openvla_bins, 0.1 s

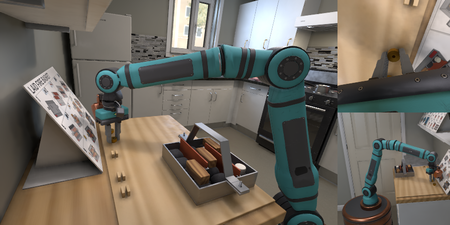R -215 99 686, -7 95 32, -68 19 -71, 25. Camera 355, 7 -94 -32

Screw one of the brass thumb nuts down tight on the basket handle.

128 123 126 128 128 128 27
